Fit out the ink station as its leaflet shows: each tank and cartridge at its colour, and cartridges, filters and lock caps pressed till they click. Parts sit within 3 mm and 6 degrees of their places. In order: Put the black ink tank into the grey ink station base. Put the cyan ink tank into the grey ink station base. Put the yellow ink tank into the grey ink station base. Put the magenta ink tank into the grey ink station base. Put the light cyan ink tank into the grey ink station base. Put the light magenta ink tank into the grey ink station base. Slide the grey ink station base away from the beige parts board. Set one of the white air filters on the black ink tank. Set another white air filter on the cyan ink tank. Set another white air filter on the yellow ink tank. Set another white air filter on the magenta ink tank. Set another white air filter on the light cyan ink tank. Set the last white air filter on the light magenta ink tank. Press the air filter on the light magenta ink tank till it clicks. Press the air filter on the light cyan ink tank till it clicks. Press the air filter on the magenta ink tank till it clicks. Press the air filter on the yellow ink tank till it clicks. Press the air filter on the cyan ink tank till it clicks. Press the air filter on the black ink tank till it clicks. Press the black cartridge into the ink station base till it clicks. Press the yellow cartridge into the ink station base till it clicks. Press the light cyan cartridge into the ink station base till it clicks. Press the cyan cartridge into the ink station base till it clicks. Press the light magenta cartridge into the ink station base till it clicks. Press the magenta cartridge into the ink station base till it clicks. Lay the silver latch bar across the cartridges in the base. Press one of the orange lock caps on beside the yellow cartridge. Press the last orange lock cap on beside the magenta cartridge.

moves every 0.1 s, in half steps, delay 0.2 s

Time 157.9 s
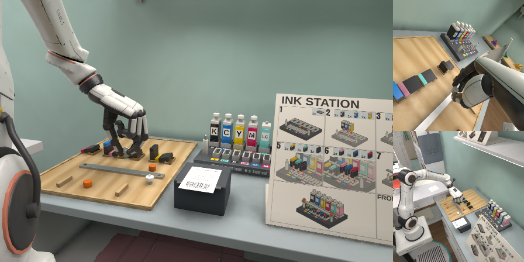C516 R453560429499600498598501520012t521547676i534583678m509576677r486557589l470556580e440447328

R604468532504476498500r500501496l500501497
R604468532503476496500
R602468533503476496500r500501496l500501497
R602470533504476498500
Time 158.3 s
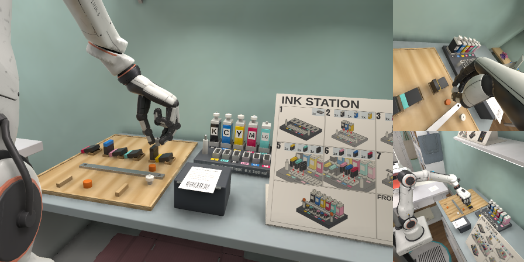C516 R476553436499600498593501538012t521547677i534583679m509576677r486558584l470558576e446446326

R601470532504478498500
R604470532504478498500r499502498l500501498
R602470533504476498500
R602470533504476498500
